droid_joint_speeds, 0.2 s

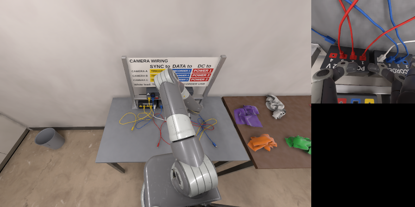R joints -8 71 -39 111 -23 -61 -25, 645 -215 83, 64 -2 -77, 3 100 -1, 24, tips 0 -25 158, 30 125 156, 0 22 160, -30 125 157. Torso joints 925. Base. Camera 14 146 988, 61 -9 -79, -14 -99 0

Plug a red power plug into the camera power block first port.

[0.01, 0.00, 0.00, 0.00, 0.00, -0.02, -0.01, 0.84, 0.000, 0.000, 0.000, 0.000, 0.000, 0.000, 0.000, 0.000, 0.000, 0.000, 0.000, 0.000, 0.000, 0.000, 0.000, 0.00]
